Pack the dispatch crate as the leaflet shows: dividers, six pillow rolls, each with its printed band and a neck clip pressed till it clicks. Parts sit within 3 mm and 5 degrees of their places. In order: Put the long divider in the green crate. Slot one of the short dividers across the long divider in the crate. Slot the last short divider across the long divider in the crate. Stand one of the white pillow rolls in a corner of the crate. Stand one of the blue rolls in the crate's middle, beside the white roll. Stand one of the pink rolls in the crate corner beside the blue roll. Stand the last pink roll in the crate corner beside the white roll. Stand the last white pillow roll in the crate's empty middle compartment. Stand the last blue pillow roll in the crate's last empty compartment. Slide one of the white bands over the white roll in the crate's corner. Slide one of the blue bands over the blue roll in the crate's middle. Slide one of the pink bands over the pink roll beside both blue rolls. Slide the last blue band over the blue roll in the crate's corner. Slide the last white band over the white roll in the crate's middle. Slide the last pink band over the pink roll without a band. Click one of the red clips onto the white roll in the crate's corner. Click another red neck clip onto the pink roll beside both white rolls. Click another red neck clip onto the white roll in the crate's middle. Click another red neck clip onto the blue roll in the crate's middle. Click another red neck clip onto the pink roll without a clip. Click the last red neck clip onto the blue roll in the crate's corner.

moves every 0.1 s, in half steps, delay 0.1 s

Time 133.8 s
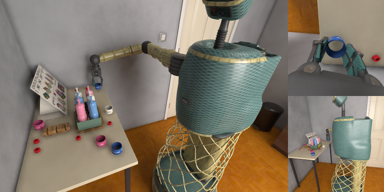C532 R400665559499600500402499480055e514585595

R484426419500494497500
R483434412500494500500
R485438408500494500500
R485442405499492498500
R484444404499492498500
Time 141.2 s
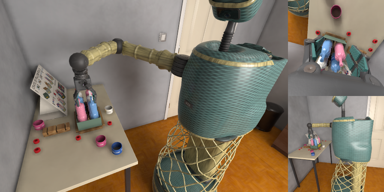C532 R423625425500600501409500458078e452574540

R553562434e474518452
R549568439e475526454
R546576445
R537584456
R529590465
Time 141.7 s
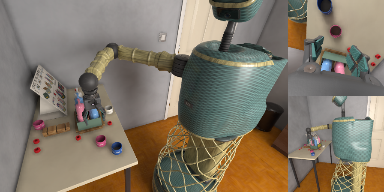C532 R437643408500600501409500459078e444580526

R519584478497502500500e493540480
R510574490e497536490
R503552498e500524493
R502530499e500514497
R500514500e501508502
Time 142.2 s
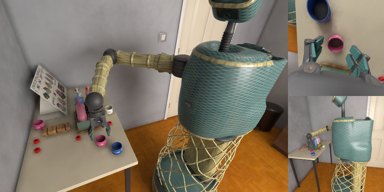C532 R442664402500600501409501460078e442589521

hold
hold
hold
hold
R500516503
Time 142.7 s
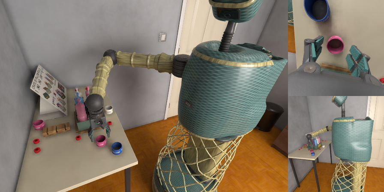C532 R442666402500600500409500460078e442590521

R498532507500500500487
R499532506
R501520502
R502510499
hold
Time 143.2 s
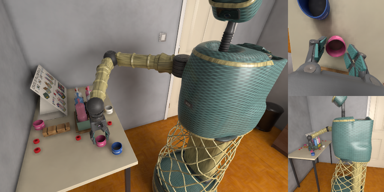C532 R442672404500600500409500460065e442592521

hold
R500498500500500500485
hold
hold
R502500499
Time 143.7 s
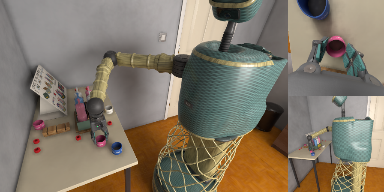C532 R441672404500600500409500460056e442592521

hold
R502500499500500500493
hold
hold
R500474500500502500500
R500444500500504500500
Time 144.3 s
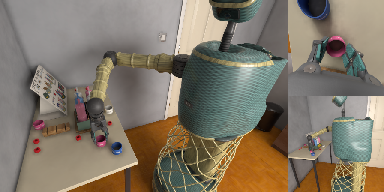C532 R442672404500600500408500460055e442592521

R498416501e502468509
R496402505e504466512
R487398515e506462518
R477402523
R468408530
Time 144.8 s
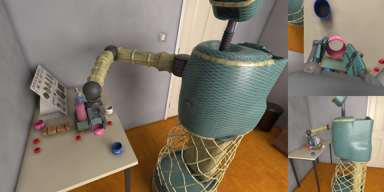C532 R439647406500600500408500461055e444583525

R458410537
R451418545e518474534
R446424549e518484534
R443432554
R440436556501500502500
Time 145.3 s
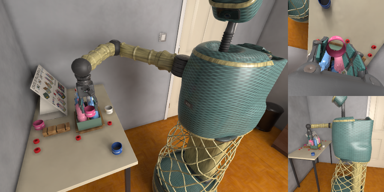C532 R426624417501600500408500461055e448575534

R437442559
R437446559
R443462554
R451482545e511502517
R471504527e506510511
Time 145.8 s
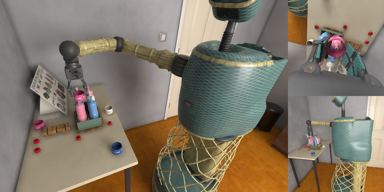C532 R409611433500600500408500461055e453570542

R487516510
R498510501
R502502499
hold
hold
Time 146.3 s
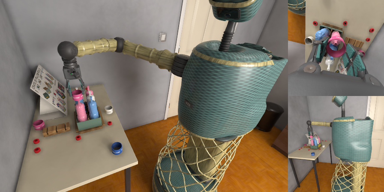C532 R406613436500600500408500461055e454572544

hold
R498524504
R496548508
R496556505
R500552500
R502544499
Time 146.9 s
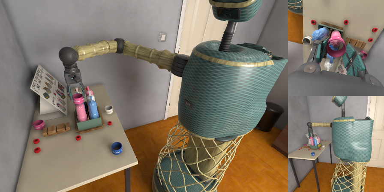C532 R406622437500600500408500461055e455574545

R501540502
R501552502
R500564500e501528504
R499568498
R502562499
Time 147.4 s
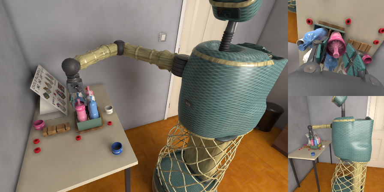C532 R406636437500600500408500461055e455579546

R502544499500500500504
R502526499
R502512499
hold
hold
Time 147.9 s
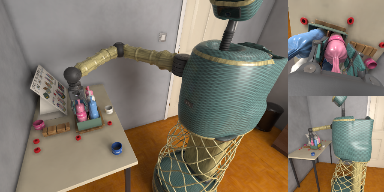C532 R406646437500600500408500461056e455582546

hold
hold
R502506499500500500514
R502506499500500500505
R500504500
hold
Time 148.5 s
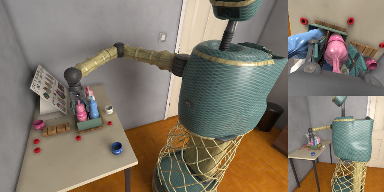C532 R406647437500600500408500461065e455582546

hold
hold
hold
R502472499500498500500
R502442499500496500500
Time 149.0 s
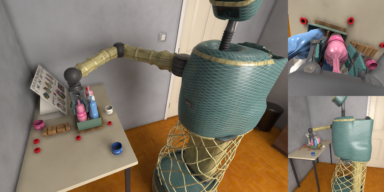C532 R406647437500600500408501461061e455582546

R502414499
R503400498
R510398493e497472492
R521408484e494476489
R542440466e489486483
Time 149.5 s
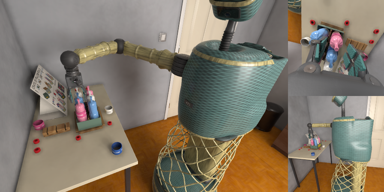C532 R407622436500600500409500460061e455575546

R562478450500500500517
R573516441
R575540440
R572554442
R570560444
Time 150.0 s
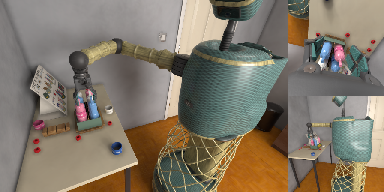C532 R425622422499600500408499460078e451573540

R569564445e478524461
R569562445e477526457
R570564446
R567562446
R567562446e476528445
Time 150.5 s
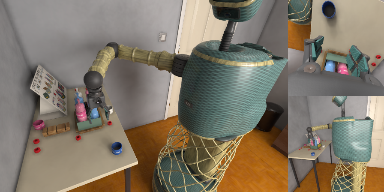C532 R444640408500600500409500460078e445578529

R567562446e478532441
R568566448e478532439
R565566450e480534435
R556560455e483532442
R545552463e489534453
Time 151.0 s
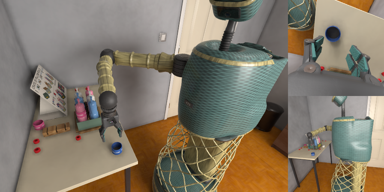C532 R462658393500600500409500460078e439586512

R529538478e494522469
R517528489e497516487
R508512494
hold
hold
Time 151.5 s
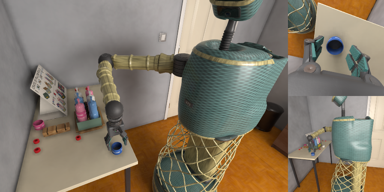C532 R468666389500600500409500459078e437592504

hold
R498500501
hold
hold
hold
R500516507
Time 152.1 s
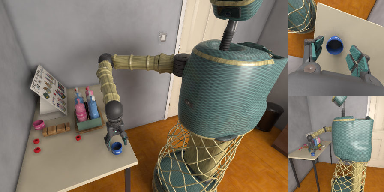C532 R467666389500600500409500459078e437592504

R500532513500500500487
R499530508
R500520503
R502510499
R502504499
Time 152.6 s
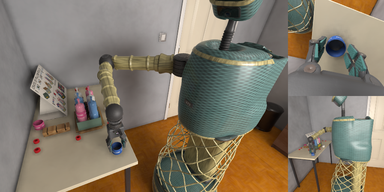C532 R467672391500600500409500460065e438594506

hold
R500500500500500500485
hold
hold
hold
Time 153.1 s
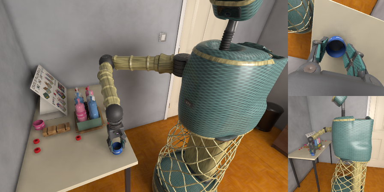C532 R467672391500600500409500460056e438595506

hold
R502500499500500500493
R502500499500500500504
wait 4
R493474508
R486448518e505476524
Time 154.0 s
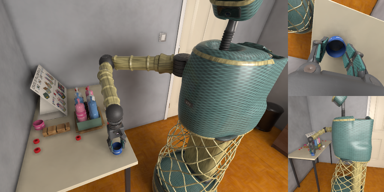C532 R467672391500600500409500460055e438595505

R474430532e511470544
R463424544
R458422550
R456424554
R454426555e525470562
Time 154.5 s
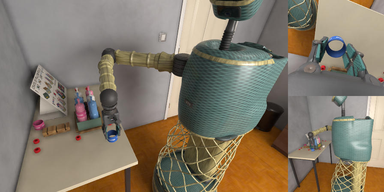C532 R459654400500600499409500460056e441585519

R453428556503500500500
R452430559
R451428558
R451428558
R449428559e529484548
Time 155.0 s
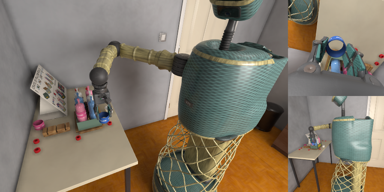C532 R446634416500600500409500459055e449577536

R449430559e528488544
R449432559e528486544
R451436561e528488539
R449444562
R453464554
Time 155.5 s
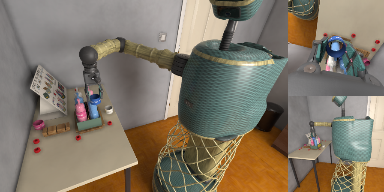C532 R432615433500600500409500460055e457572549

R463488544
R477508525
R490516510
R498512501
R502504499
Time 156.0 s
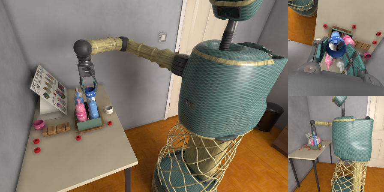C532 R423612443500600500409500460055e461572555

hold
hold
hold
R498524504
R498550507
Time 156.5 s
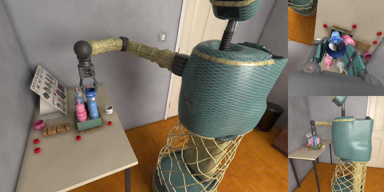C532 R423614443500600500409500460055e462573555

R499556506
R500552500
R502544499
R502540499e501516502
R501552502e501520502
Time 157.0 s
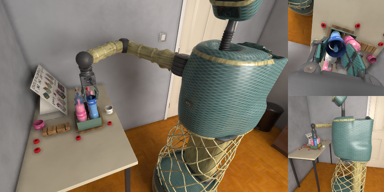C532 R422628444500600500408500460055e463576556

R500566500e500518500
R500568497e501518504
R502562496
R502544499
R500526500
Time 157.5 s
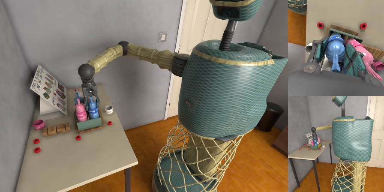C532 R422645444500600500409500460056e462581557

R500510500
hold
hold
R502508499500500500514
R502506499500500500505
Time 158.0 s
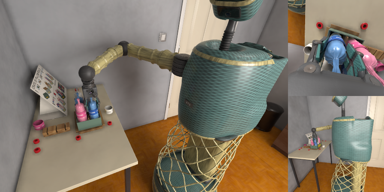C532 R422646444500600500409500460056e463582557

hold
hold
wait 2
R500500500
hold
hold
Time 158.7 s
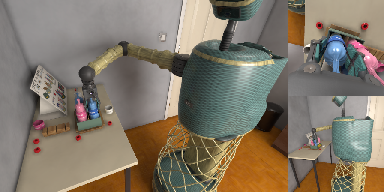C532 R422647444500600500409500460061e463582557

R502472499
R502444499
R502418499
R506406501
R516404508e506480505
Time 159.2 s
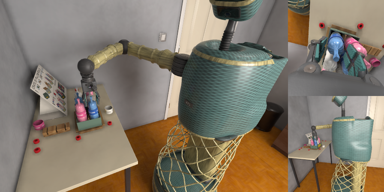C532 R422634444500600500409500460061e463579557

R532418518500500500517e517486519
R551454537e534498537
R564490554
R561524567
R548544572
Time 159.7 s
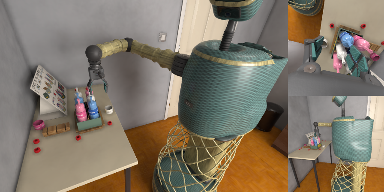C532 R434621454499600499409499460078e470576565

R530560575502500499500
R517570575
R508578567
R500584556
R496590541
